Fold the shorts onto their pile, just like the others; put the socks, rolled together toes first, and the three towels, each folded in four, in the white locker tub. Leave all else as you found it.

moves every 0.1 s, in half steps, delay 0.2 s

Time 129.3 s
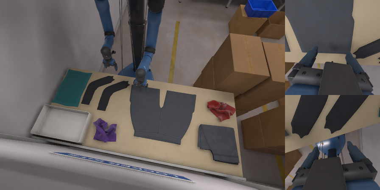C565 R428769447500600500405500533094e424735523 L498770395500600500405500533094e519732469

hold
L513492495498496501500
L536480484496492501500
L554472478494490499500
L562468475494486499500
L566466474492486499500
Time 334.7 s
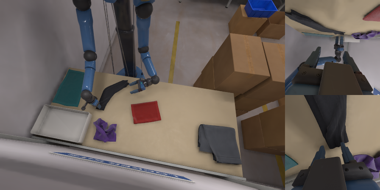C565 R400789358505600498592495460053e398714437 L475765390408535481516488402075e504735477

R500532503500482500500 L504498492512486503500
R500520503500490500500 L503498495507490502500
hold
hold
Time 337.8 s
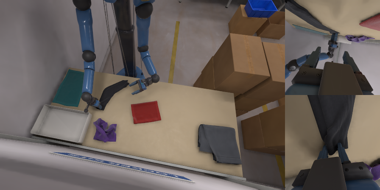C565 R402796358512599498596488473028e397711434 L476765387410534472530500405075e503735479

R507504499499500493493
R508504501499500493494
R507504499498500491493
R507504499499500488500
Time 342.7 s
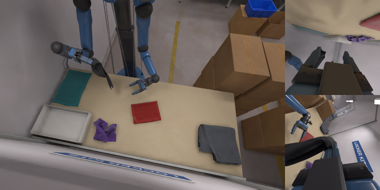C565 R423675390592521465512404473005e385725457 L476765387410534472530500405075e503735479

hold
hold
hold
hold
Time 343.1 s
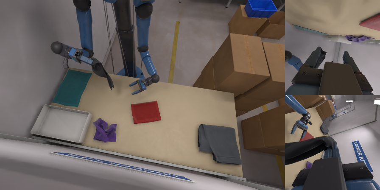C565 R423675390592521465511404473005e385725457 L476765387410534472530500405075e503735479

hold
hold
hold
hold
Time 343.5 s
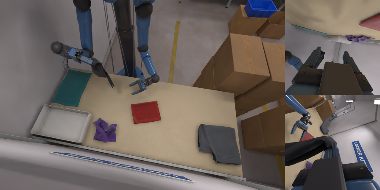C565 R423675390592521465512404473005e385725457 L476765387410534472530500405075e503735479

hold
hold
hold
hold
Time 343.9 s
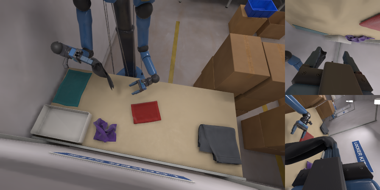C565 R423675390592521465512404473005e385725457 L476765387410534472530500405075e503735479

hold
hold
hold
hold
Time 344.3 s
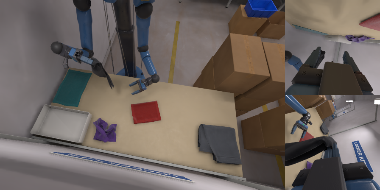C565 R423675390592521465512404473005e385725457 L476765387410534472530500405075e503735479

hold
hold
hold
hold
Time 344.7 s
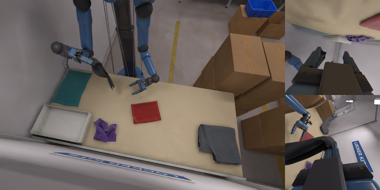C565 R423675390592521465512404473005e385725457 L476765387410534472530500405075e503735479

hold
hold
hold
R500500500499496498500 L490492503499504498500
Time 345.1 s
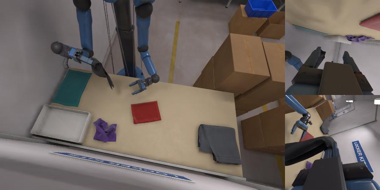C565 R423675390592521465512404473005e385725457 L476765387410534472530500405075e503735479

R497500500500492497500 L482486506498510497503
R496498501500490497500 L478484507498512494500
R496498501500490497500 L477484506498514494504
R496500501500490497500 L475480507496514495500
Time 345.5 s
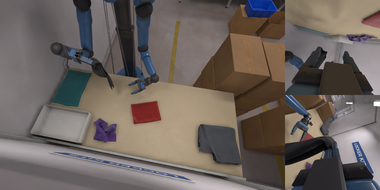C565 R422675390593520468511404474005e385725456 L474763388410535475526499404075e504735479

R497500500500488497500 L475478510496514495500
R498498501499488496500 L473478511496516495500
R497498502499488496500 L470478511496518495504
R494500502500486497500 L469476509495518494500
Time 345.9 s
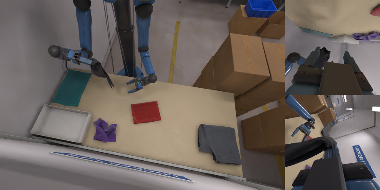C565 R421675390595518476512404474005e383723454 L469759389409538483516495401079e504735477

R496500501500486497500 L469476509497518492500
R496500501499486496500 L469476509498518494500
R496498501499486496500 L470476511496518495505
R496498501500486497500 L470476511495518494500
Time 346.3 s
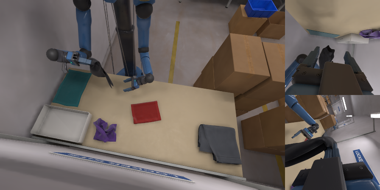C565 R421675390598515486512404476005e382722452 L462754392410543495502492400083e505735474

R497500502500486497500 L470476511495518494500
R497500502499486496500 L472476509495516494500
R494500502499488496500 L472478509498516494503
R494498502500488497500 L472478509498516494500
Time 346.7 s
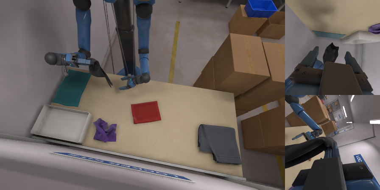C565 R420675390599512498512403477005e381719448 L454748394412548507486489402088e505735468

R496498501500488497500 L473480508496516495500
R497500500499488498500 L476480508496514495500
R496500501499490498500 L478482507496514495503
R497500502500492497500 L479484506496512495500
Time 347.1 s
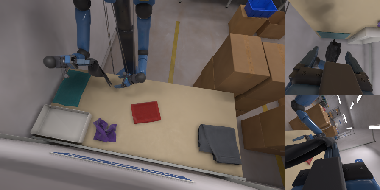C565 R419675390599510507511403478005e381718446 L449744396415551515475487404091e504735464

R497498502500492497500 L484484505498510497500
R498498501 L491490505499506498500
hold
hold
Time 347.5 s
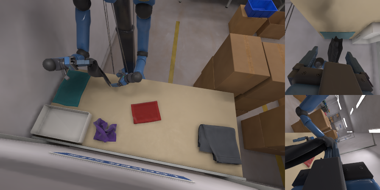C565 R418675391599508514511403479005e381716444 L444741397419555521466486407094e502734460

hold
hold
hold
hold
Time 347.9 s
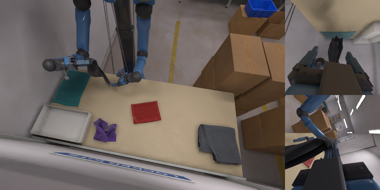C565 R418675391599509514511403479005e381716444 L444740397419555522465486407094e502734459

hold
hold
hold
hold
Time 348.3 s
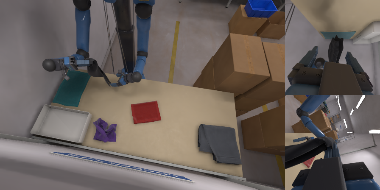C565 R418675391599509514511403479005e381716444 L444740397419555522465486407094e502734459

hold
hold
hold
hold
hold
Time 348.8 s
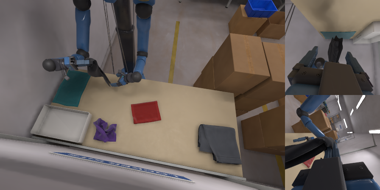C565 R418675391599509514511403479005e381716444 L444740397419555522465486407094e502734459

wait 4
L490506490502502503500
L478512482505506506500
L474516483506508508500
L473518488506506508500
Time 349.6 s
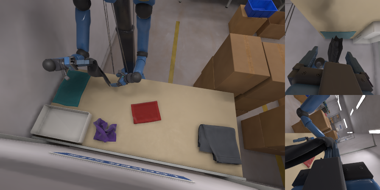C565 R418675391599509514511403479005e381716444 L443741397419554523465486407094e502734458

L472518499506506508500
L469518509505506509500
L467520516505506509500
L465520517506506508500
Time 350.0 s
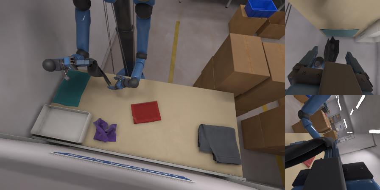C565 R418675390599509514511403479005e381716444 L437745394417548530460489409094e500732454

L465520517506506508500
L465518517505506506500
L465516517505504506500
L470512516502504506500
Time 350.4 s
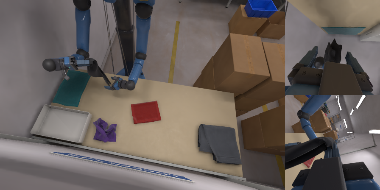C565 R418675391599509514511403479005e381716444 L429750398416540536457490411094e499732453

L483506511
L495502504501500502500
hold
L502500499500500500493
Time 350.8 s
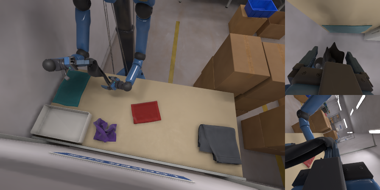C565 R418675391599509514511403479005e381716444 L423752401416537540454490412094e497732453

hold
hold
hold
hold
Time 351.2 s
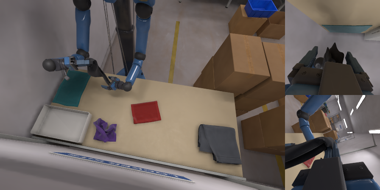C565 R418675391599509514511403479005e381716444 L423752401416536540454491412094e497732453

L501498502500500500493
hold
hold
L500500500500500500493
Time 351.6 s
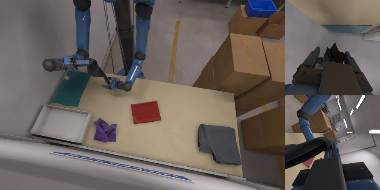C565 R418675391599509514511403479005e381716444 L423752401416536540454491412080e497732453

hold
L500500500500500500493
hold
L500498500500500500494
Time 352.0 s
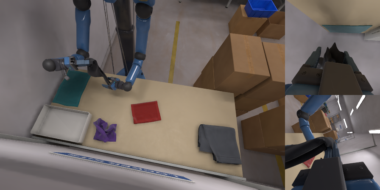C565 R418675391599509514511403479005e381716444 L423752401416536540454491412073e497732453

hold
hold
L498500501500500500493
hold
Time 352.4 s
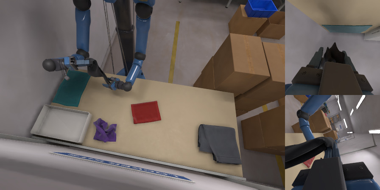C565 R418675391599509514511403479005e381716444 L423752401416536540454491412060e497732453

L501500502500500500492
hold
hold
L500500500500500500493
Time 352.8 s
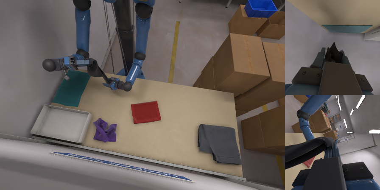C565 R418675391599509514511403479005e381716444 L423752401416536540454491412045e497732453

hold
L500498500500500500492
hold
hold
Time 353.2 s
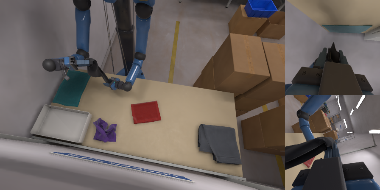C565 R418675391599509514511403479005e381716444 L423752401416536540454491412032e497732453

L500500500500500500493
hold
L500500500500500500495
hold
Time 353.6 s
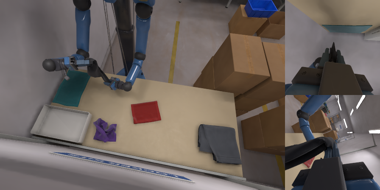C565 R418675391599509514511403479005e381716444 L423752401416536540454491412023e497732453

L501500502500500500493
hold
L498498501500500500496
hold
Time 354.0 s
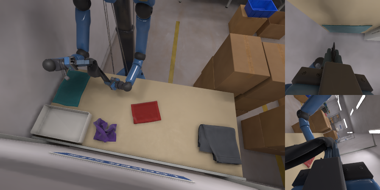C565 R418675391599509514511403479005e381716444 L423752401416536540454491412012e497732453

L500500500500500500497
hold
L500500500500500500497
hold
hold
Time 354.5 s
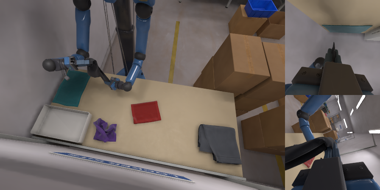C565 R418675391599509514511403479005e381716444 L423752401416536540454491412009e497732453

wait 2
R500498500 L500496500488504504500
R503496500 L502492499477508510500
R503494500500502500500 L502492499475508514500
R504494502500504500500 L500492500475508514500
R504494502498504501500 L500492500475508514500
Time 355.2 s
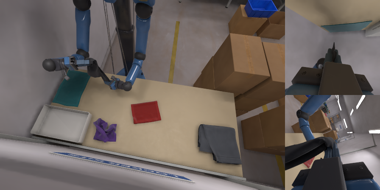C565 R418674391599509514511403479005e381716443 L423751401415536539452479415009e497732453

R505494503498506501500 L500490500477508516500
R507492502500506500500 L499490498477506516500
R508494504500508500500 L500492497477504516500
R508494504498508501500 L500492497475504517500
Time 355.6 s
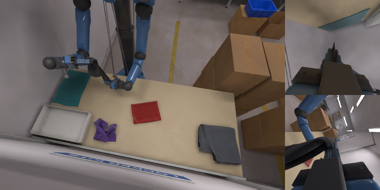C565 R419673391599510510511403479005e381717444 L423750400413533538451458424009e498732454

R508494504498510501500 L499490498476504518500
R509494505498510501500 L499490498476502518500
R509494505498510501500 L500490497474502518500
R509494505498510501500 L500488497474500518500
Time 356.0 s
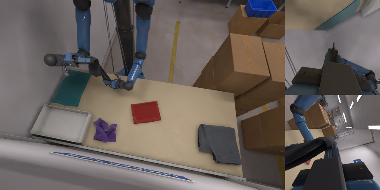C565 R421672392599511503511403479005e382718446 L422748400410528535456439435009e498733456

R512496506498512501500 L500488497476500518500
R512496506498512501500 L499490498474500518500
R512496506498512501500 L499490498474498518500
R512496506500512503500 L500490497474498518500
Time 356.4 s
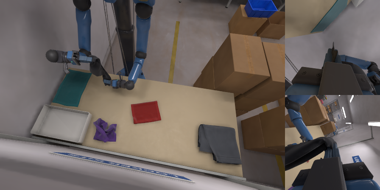C565 R423671393599512494511403479005e383720449 L422745399407522530465421449009e499733458

R509498505500512503500 L500490497472498517500
R509498505498512501500 L500490497472496517500
R511498504498512501500 L500488497472496517500
R511498504498512501500 L499488498471496515500
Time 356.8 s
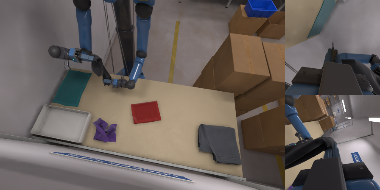C565 R426670394598514485511403479005e384722452 L422743398404515524477409466009e500734461

R509496505498512501500 L500490497468496515500
R509498505498510501500 L500490497468496515500
R508498504498510501500 L500490497470496513500
R508498504501508502500 L500490497469496512500
